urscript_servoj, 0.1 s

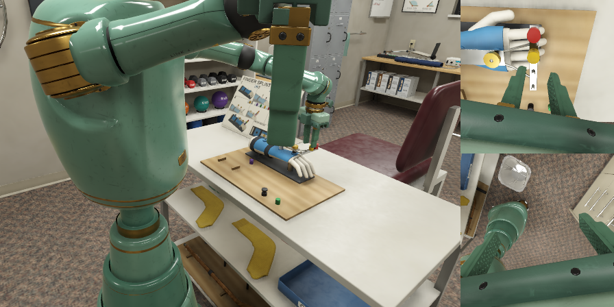R joints 109 -15 68 91 9 153 34, 397 -436 535, 0 0 -100, 0 -100 0, 110. L joints 70 54 -81 78 106 -93 90, 502 385 172, 1 0 -100, 60 -80 0, 31. Torso joints 442. Base. Camera 397 -725 620, -15 89 -42, 98 18 3
servoj([1.8959, -0.2700, 1.1935, 1.5884, 0.1584, 2.6662, 0.5894]) # right
rq_move(0) # right
servoj([1.2265, 0.9350, -1.4152, 1.3661, 1.8513, -1.6214, 1.5626]) # left
rq_move(183) # left
set_torso([0.442])
set_base([0.000, 0.000, 0.0000])

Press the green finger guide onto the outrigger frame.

servoj([1.8974, -0.2697, 1.1938, 1.5865, 0.1573, 2.6669, 0.5901]) # right
servoj([1.2381, 0.9436, -1.4587, 1.5296, 1.8340, -1.6268, 1.7270]) # left
set_base([0.000, 0.000, -0.0003])
